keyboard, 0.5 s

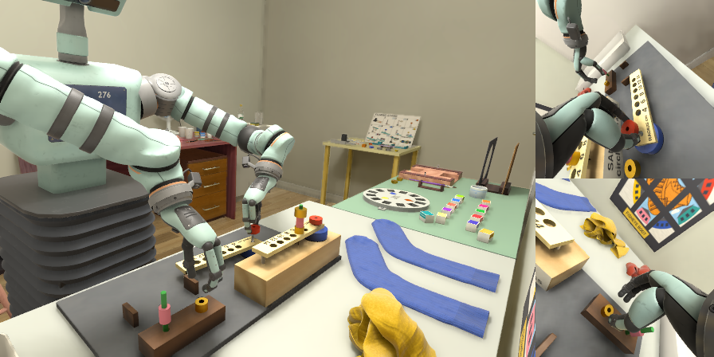R -91 278 440, 0 100 0, 76 0 -65, 31, tips 13 18 104, 20 61 105, 5 61 105. L -22 291 676, 0 100 0, 35 0 94, 14, tips 13 -21 104, 12 -57 105, 5 -38 53. Camera 369, 1 25 97, 100 -4 0

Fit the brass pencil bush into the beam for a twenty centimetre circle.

R> f9 s4 L> x14 thumb -1 1 0
